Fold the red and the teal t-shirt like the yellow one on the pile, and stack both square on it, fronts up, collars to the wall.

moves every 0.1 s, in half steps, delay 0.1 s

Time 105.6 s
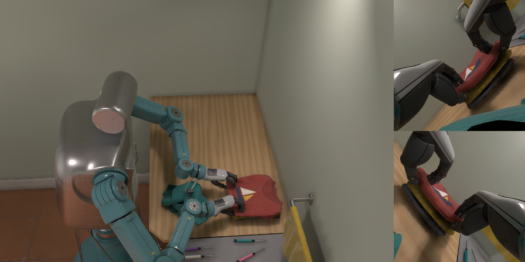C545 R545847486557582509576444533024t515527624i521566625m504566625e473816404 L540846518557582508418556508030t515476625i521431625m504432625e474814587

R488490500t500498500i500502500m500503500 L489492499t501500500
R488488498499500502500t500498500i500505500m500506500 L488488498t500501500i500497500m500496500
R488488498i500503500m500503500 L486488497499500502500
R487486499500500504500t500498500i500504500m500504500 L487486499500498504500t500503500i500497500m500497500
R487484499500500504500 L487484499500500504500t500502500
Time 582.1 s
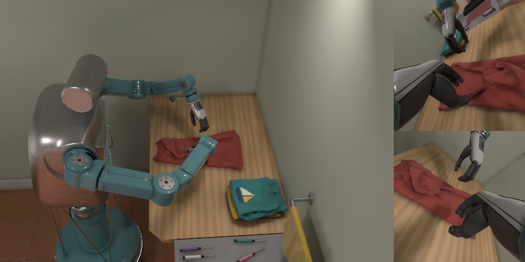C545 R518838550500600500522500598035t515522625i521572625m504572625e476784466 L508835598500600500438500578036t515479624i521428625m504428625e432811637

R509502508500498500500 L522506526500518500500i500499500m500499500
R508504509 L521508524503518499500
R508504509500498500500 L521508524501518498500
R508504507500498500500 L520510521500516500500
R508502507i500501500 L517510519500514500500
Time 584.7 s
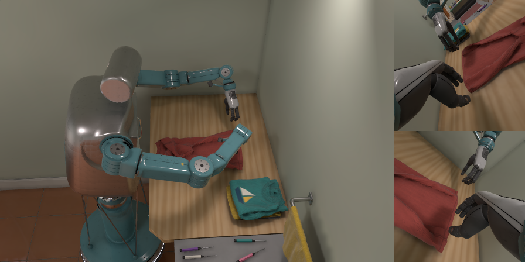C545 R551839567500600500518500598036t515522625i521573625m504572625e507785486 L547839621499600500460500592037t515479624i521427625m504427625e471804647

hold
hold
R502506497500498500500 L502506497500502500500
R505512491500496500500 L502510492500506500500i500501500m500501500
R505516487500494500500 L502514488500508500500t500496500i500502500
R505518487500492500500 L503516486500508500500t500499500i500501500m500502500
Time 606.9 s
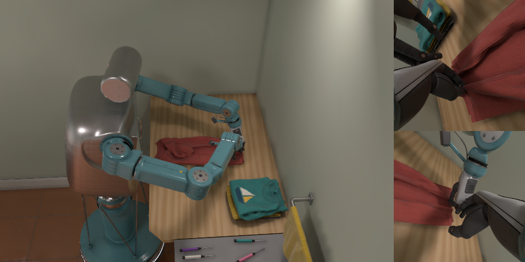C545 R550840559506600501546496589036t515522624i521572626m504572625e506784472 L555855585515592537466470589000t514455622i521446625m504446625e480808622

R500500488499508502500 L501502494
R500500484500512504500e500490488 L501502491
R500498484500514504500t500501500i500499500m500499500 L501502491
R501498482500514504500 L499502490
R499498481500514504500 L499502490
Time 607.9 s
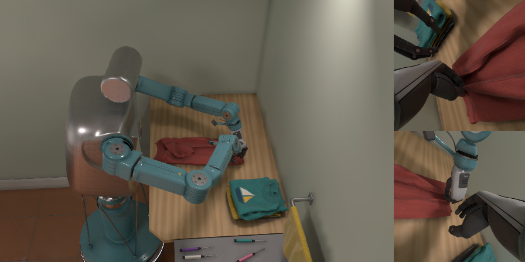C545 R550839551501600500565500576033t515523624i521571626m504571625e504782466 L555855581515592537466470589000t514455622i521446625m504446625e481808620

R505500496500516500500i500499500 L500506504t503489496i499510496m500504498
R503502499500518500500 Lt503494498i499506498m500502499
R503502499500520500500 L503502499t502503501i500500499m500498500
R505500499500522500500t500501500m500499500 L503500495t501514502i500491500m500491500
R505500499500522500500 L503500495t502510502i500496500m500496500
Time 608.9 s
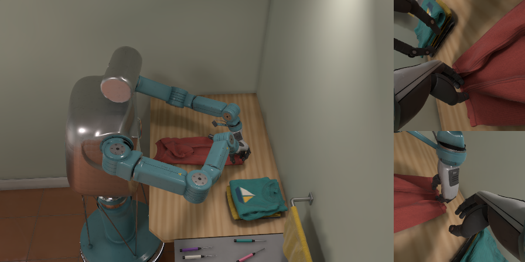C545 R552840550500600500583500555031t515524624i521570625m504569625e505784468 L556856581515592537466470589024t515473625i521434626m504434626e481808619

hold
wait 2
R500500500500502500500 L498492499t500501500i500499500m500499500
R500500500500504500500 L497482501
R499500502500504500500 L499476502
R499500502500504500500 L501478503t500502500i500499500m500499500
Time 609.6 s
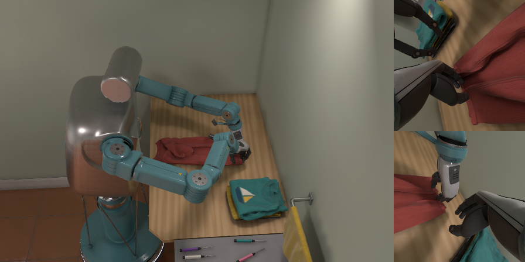C545 R552840550500600500584500554031t515524624i521570625m504569625e505784468 L555853581515592537466470589025t515473624i521433626m504433625e481808620

R500502500500504500500 L500478500
R502502501500504500500i500499500 L499478502499498502500t500501500
R502502504500504500500t500501500 L500480504495494501500
R502502504500504500500 L501480510487488502500
R501502505500506500500 L501482519483482502500
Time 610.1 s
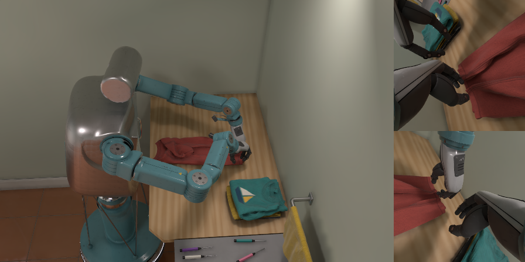C545 R552840550500600500586500550030t515524624i521569625m504569625e505784470 L555848582513593533462474589027t515474624i521432626m504432625e481806622

R501502505i500499500 L500482528479478504500
R503502506500506500500i500499500m500499500 L502484533477478503500
R504502505500506500500i500500499 L501484538476478505500
R503502506500506500500i500501500 L502486540476476505500
R503502506500506500500i500501500 L502488540476476505500
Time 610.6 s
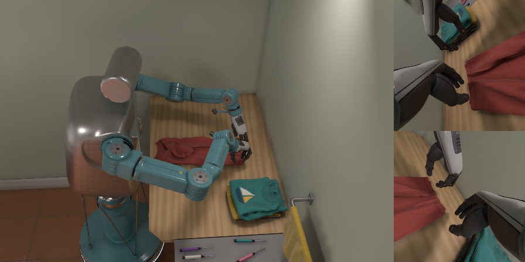C545 R553841552500600500589500546029t516525624i521568625m504569625e505785472 L555843590504599515445489583027t515474624i521432626m504432625e478808629

R504502509500506500500e504494514 L502492533476476505500
R504504509500506500500 L502494524477476503500
R504504509499506502500 L504498514485474503500
R505504512499506502500 L506500506494474503500
R505504515499506502500 L506502501498476503500e497502505
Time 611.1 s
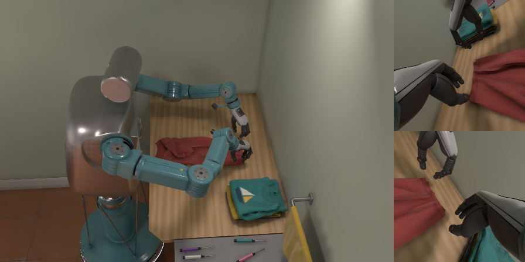C545 R554842554499600500591501541029t516525624i521569625m504568625e506784476 L556842595499600500428499569027t515474624i521432626m504432625e475811633

R507504516499508502500 L505502499501476503500
R507506520501506503500 L504500500502476501500
R507506520501506503500 L504502500502478501500
R507508520501506503500 L504504500501478503500
R506506522499506502500 L505504499501480503500
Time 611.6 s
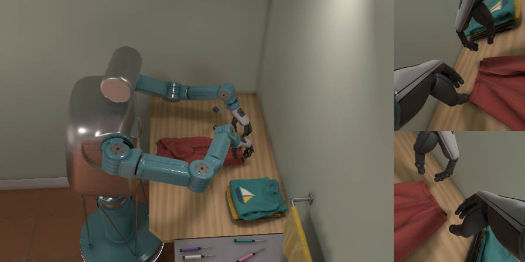C545 R556843559497600500593503535029t516525624i521569625m504568625e507785483 L557843595497600500415497553027t515474624i521432626m504432625e474812632

R508506523499506502500 L504506498501480503500
R508506523499506502500 L504506498500482500500
R507508520500506500500 L504508498500482500500
R507506520500504500500 L505508499501484503500
R506506517502504501500 L504508498501486503500
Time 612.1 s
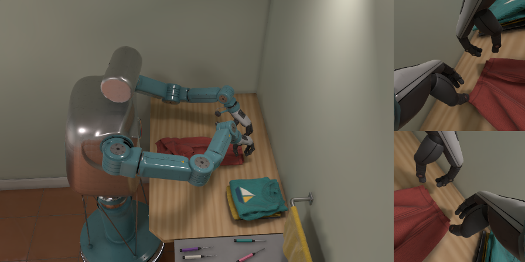C545 R558845565495600500595504531029t516525624i521569625m504568625e507786491 L558845594495600500408496538027t515474624i521432626m504432625e474813630

R504504516501504503500 L503506499502486501500
R503502511 L501506498
hold
hold
hold
R503506499500498500500 L500504500500498500500t500501500i500499500m500499500
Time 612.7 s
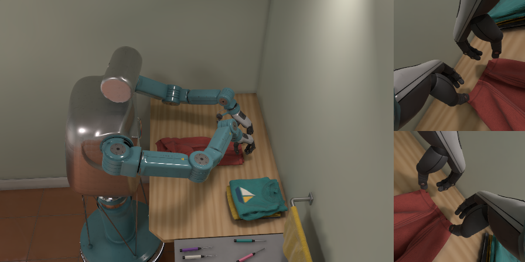C545 R558845567494600500596506529029t516525624i521569625m504568625e506787494 L559846594495600500405495532027t515474624i521432626m504432625e474814629

R504512500 L500510500499496502500
R506518501500496500500 L500516500499496502500
R506518501500494500500m500501500 L500518500499496502500i500499500m500499500
R506520501500494500500 L500520500501496503500
R504520500500494500500 L500520500501494503500
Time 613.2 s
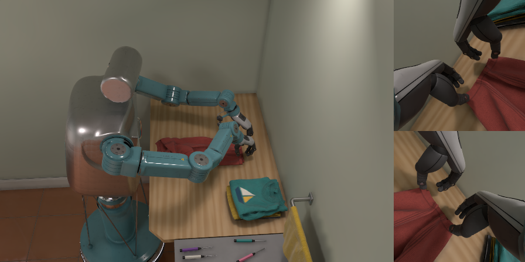C545 R560850567494600500594506533029t516525624i521569625m504569625e506789495 L559850594493600500404494529029t515475624i521431626m504431626e474815628

R502522501 L500522500
R500522500502498501500 L500522500
R499522502 L500520500
R500518500500500500500 L500518500
R500516500 L500516500
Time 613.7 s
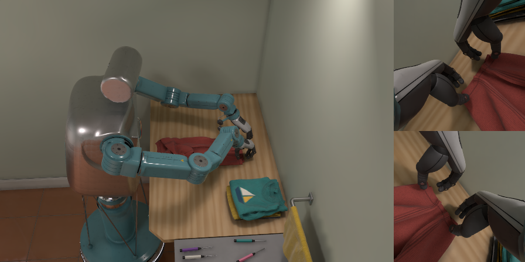C545 R560855567494600500594506535030t516525624i521569625m504569625e505792496 L559855594493600500404493527029t515475624i521431626m504431626e473816627

R500514500 L500514500
R500510500 L500508500
hold
L500500500
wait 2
L500502500
R500502500 L500504500
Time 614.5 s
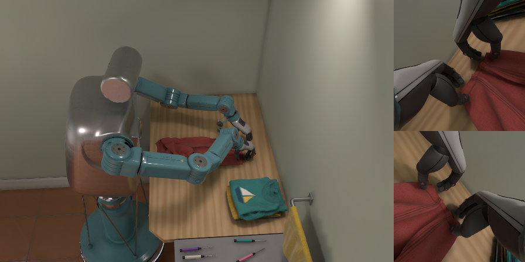C545 R560857568494600500594506535030t516525624i521569625m504569625e505793496 L559857594493600500404493527029t515475624i521431626m504431626e473817627

R500504500 L500506500
R500504500 L498506499
R500502500 L498506499
R500502500 L500506500
R500504500 L500506500
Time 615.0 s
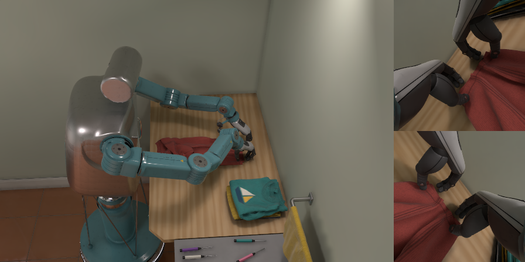C545 R560858567494600500594506535030t516525624i521569625m504569625e504793496 L558858594493600499404493527029t515475624i521431626m504431626e472817627

L500508500
R500502500 L498508499
R500502500t499499500 L497510501500500500500t501501500
hold
R500502500
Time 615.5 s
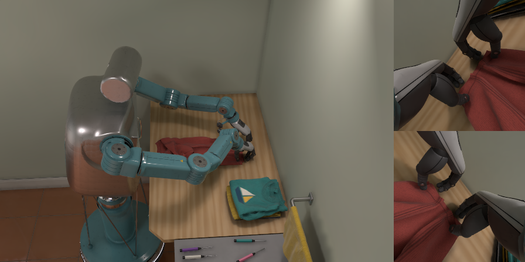C545 R560858567494600500594506535030t515525624i521569625m504569625e504793496 L559859594494600499404494527029t515476624i521431626m504431625e472818627

hold
Li500499500
hold
Rt500502500i500498500m500498500 Lt501498500i500501500m500501500
R500502500t501505499 L497508501t501495499i500503499
R498504499t500502500m500498500 Lt501490498i500507498m500503499
Rt500503500i500499500 L495508501t501485496i499510497m500505498
R498504499t501507499i500495499m500497499 Lt501484496i499510498m500506499
R498504499t500503500i500497500m500496500 L496506502m500504499
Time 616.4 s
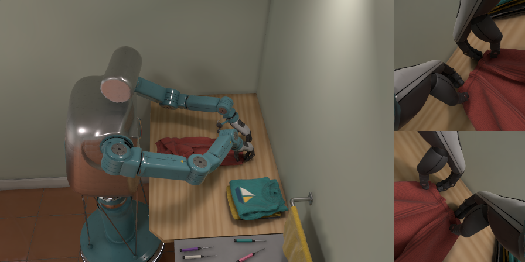C545 R559858567494600500594506535025t515527624i521567625m504567625e504794496 L558859594493600499404494527014t516466622i521439623m504435624e472818627

R497504498t500504499i500497499m500498499 Lt501492498i500505499m500503499
Rt501510497i500494498m500496499 L497504501t501494499i500505499m500503500
R498504499t501516495i499490497m500495498 L496506502i500505499m500504500
R498504499 L496506502t501494498i500506499
R497504498m500496499 L496506502t501493498i500507498m500504499
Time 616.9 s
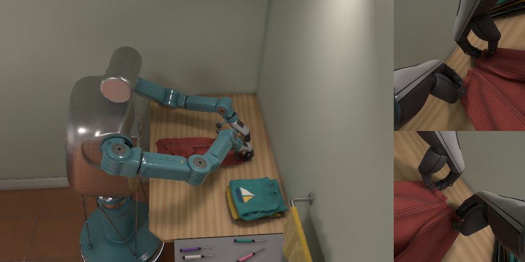C545 R559859567494600500594506535004t516540621i521557623m504561624e504794495 L557859594493600499404494527003t516459621i521442624m504440624e471819628

R497504498t501506498i500495499 L496508502
Rt501506498m501497500 L496508502t500492497i500508497m500503499
R498504499t501507498 L494508503m500503499
R497504498i500494498m500497499
R497506498t500508498i500493498m500496499
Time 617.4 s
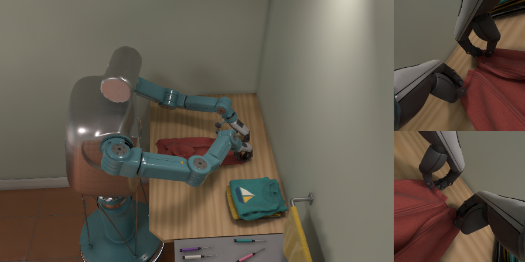C545 R558859567494600500594506535001t516542621i521557624m505559624e504794494 L557859594494600499404494527001t517458621i521443624m504441623e470819628

Lm501503499
Rt500508497
Rt500509497i499491497m500496499 Lt500492497
hold
hold
R500506500 Li499509497m500503499
Rm500496499
hold
Rt501510496i500490497 L498510503t500491497m500503499
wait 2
R496498500m501496498 L494500503
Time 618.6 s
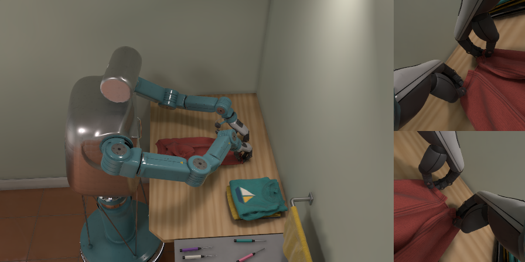C545 R558859567494600500594506535000t516542622i521557625m504556624e504794494 L557859594494600499404494527001t517458621i521443624m504442624e470819628

R493488500t501511496 L492492502502500501500
R491480499 L492482502m500503499
R491474499 L490476501501500498500m500503499
R488474500499500497500i500490496 L488474500
R486474501 L486474501501500498500i499510497
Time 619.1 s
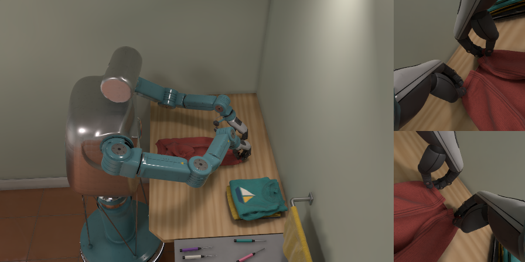C545 R555854567495600500594505535000t517542622i521557625m505555624e505792492 L554855595494600500404494527001t517458622i521443624m504443624e469819630

R482476499499500497500 L483474502500500496500
R478474499 L479474500
R474474501499500497500t500511496 L475476499499500497500t501490496m500503499
R472474500500500496500 L472476500501502498500
R469476501m500497499 L470476499500502496500i500510496
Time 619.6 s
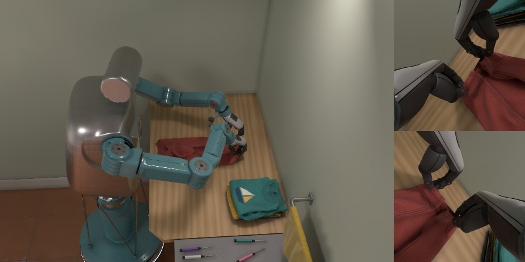C545 R550847567498600500594502534000t517543622i522557625m505555624e506790488 L548848595497600500404497527000t516459622i520443625m504444624e466821634

R468474500499500497500e502486488 L470474499t501489496
R468472500499500497500i499490496e503484490 L469474501499500497500
R470472499500502496500e503486490 L469472501499500497500
R470474499 L469472501m500503499
R468472500499500497500i498489496 L470472499501500498500
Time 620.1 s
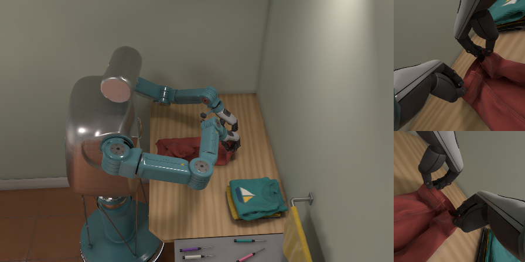C545 R542840566501600500594499534000t517543622i522556625m505554624e507787485 L541841595501600500404501528000t517459622i521443625m504444624e462822638

R468470500499500497500 L470470499502500497500
R469470501 L469470501
R469472501499500497500m500497499 L469472501499502497500
R470474499499500497500 L469474501499502497500
R469474498499502497500t501512496 L469474501
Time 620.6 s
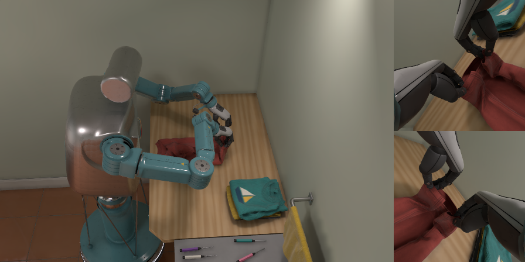C545 R533833567504600500594496534000t516542622i520556625m505554624e507784484 L533833595504600500404504528000t517459622i521443625m504444624e459822641

R470474499499502497500 L470474499501500498500
R469474501499500497500 L470474499499502497500
R471476502499500497500t501512495i500488496m500496499e502484504 L472474500499502497500
R472476500501502498500e502484504 L472476500499502497500
R472478500501502498500 L475478499
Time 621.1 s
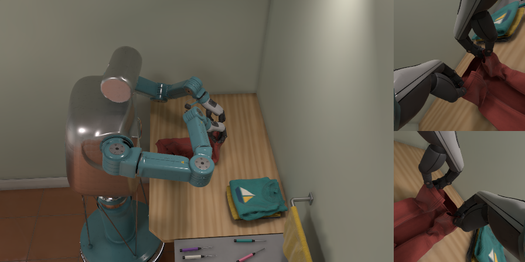C545 R526826567507600500594494533000t516543623i521556625m504554624e508781485 L525826595507600500405506529000t517459622i521443625m504444624e457822644

R474480501499502497500t501513495i499488495m500496498 L475480499501500498500
R475480499499500497500 L477480500502500497500
R477482500499500497500 L477480500
R478484499 L479482500499502497500
R479484500501502498500 L481484501
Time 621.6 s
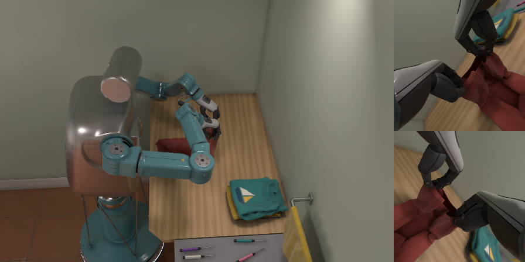C545 R520821566509600500594492532000t516543623i521556625m504553624e508779487 L519821595509600501405509530000t517459622i521443625m504444624e457821645

R482486499 L484488500
R490492501 L489492499
R497498501498500499500
hold
R500500500
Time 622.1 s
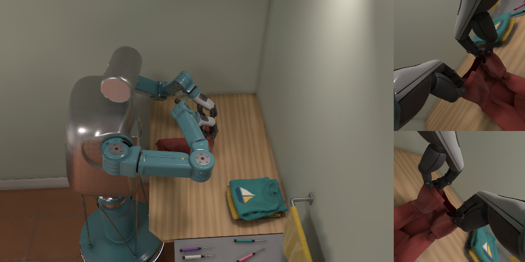C545 R517819566510599499595491531000t516543623i521556625m504553624e508778488 L517819595509600500405509530000t517459622i521443625m504444624e457821646

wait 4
R493496500 L493496500501500498500
R484492500501500498500 L484492500500500496500
R478490501 L478490501
R477490500502500497500 L477490500499502497500
R475488499e501482510 L475488499499502497500e495494513
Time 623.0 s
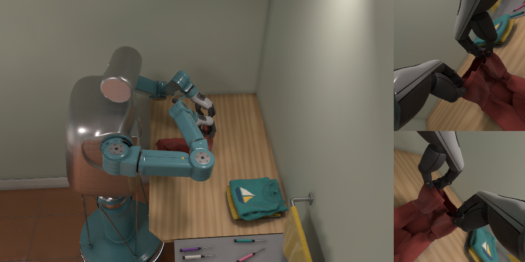C545 R514817567511599500594489531000t516543623i521556625m504553624e508778489 L514818595512599500405511530000t517459622i521443625m504444624e455821647

R475488499499500497500e502474513 L475488499499500497500e496488519
R477490500499500497500e502474513 L478488499499500497500e498486520
R479494500e501480510 L482490499e497488517
R488496500e500486507 L489494499501500498500e499492511
R496498500500500500500
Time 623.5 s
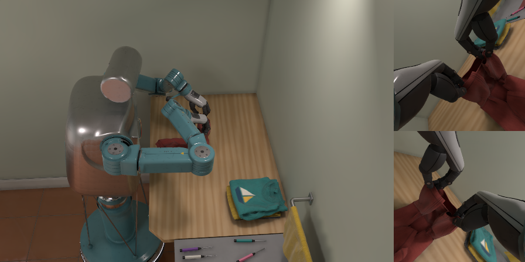C545 R508815567514599500594487531000t516543623i521556625m504553624e508772492 L508815594514599500406513531000t517459622i521443625m504444624e455818651

R500500500
hold
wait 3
R502500501 L502500501 B499500500
hold
R503500502 L503500502 B498500500
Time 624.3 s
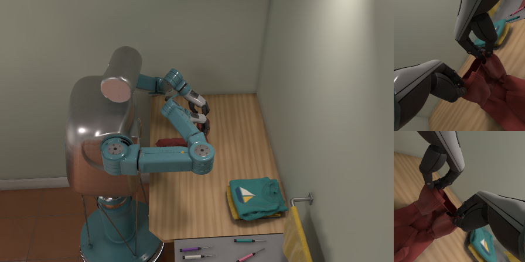C545 R508815567513599500594487531000t516543623i521556625m504553624e508772492 L508815594514599500406514531000t517459622i521443625m504444624e454818651

R508500502 L508500502 B496499500
R511500501 L510500503 B495499500
R511500501 L511500501 B495499500
R512500502 L512500502 B494500500
R514500503 L514500503 B493499500
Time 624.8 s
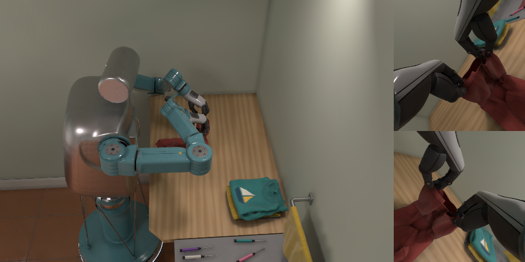C545 R508815567513599500594487531000t516543623i521556625m504553624e506772491 L508815594514599500406514531000t517459622i521443625m504444624e452818650

R516498504 L516500504 B492499500
R518500505 L519500504 B491499500
R519500506 L520500505 B490499500
R521500507 L522500506 B489499500
R525500505 L524500507 B488499500
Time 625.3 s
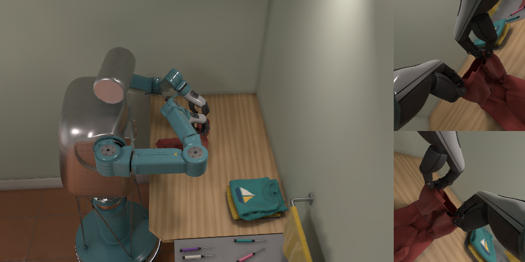C545 R508815567513599500594487531000t516543623i521556625m504553624e501772489 L508815594514599500406513531000t517459622i521443625m504444624e449817649

R527500506 L524500507 B488498500
R526500508 L526500508 B487498500
R527500506 L528500507 B487498500
R528500507501500498500 L528498507 B486499500
R531500506 L530500508 B485499500
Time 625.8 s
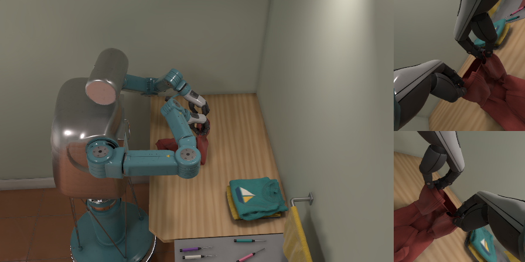C545 R508815567514599500594487531000t516543623i521556625m504553624e494773487 L508815594514599500406513531000t517459622i521443625m504444624e444816646

R532500509e500492500 L530500508 B485498500
R530498508 L531500506 B484498500
R533500507 L533500507 B484498500
R532500509 L533500510 B484498500
R533500510 L534500508 B484498501
